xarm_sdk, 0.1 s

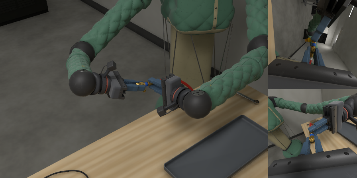R 804 -375 988, -27 91 -33, 96 29 1, 16. L 796 -331 989, -79 -60 -14, -13 -6 99, 15. Camera 1721 -398 1663, -80 0 -60, 4 100 -5
right.set_servo_cartesian([804.2, -375.1, 988.1, 178.8, -71.0, 108.0])
right.set_gripper_position(120)
left.set_servo_cartesian([796.1, -331.2, 988.9, 98.1, -2.0, -53.3])
left.set_gripper_position(116)

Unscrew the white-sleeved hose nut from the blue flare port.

right.set_servo_cartesian([805.5, -375.4, 987.8, 177.8, -71.2, 108.5])
right.set_gripper_position(1)
left.set_servo_cartesian([793.5, -331.6, 988.9, 96.0, -1.3, -53.8])
left.set_gripper_position(0)
